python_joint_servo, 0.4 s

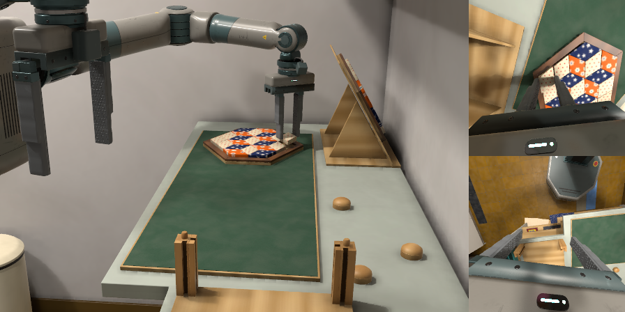R joints 120 46 -92 118 -62 98 -107, 475 -216 263, 0 0 -100, 0 100 0, 128. L joints 112 78 -115 87 -85 86 -37, 528 639 55, 0 0 -100, -71 -71 0, 40. Torso joints 587. Base. Camera 940 -812 500, -35 88 -32, 93 37 0
right.servo_j([2.101, 0.807, -1.605, 2.053, -1.081, 1.705, -1.868])
right.gripper.move(0.128)
left.servo_j([1.955, 1.353, -2.014, 1.511, -1.488, 1.508, -0.648])
left.gripper.move(0.040)
torso.move(0.587)
base.move(0.000, 0.000, 0.000)

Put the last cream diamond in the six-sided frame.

left.servo_j([1.942, 1.366, -2.015, 1.528, -1.496, 1.493, -0.643])
left.gripper.move(0.030)
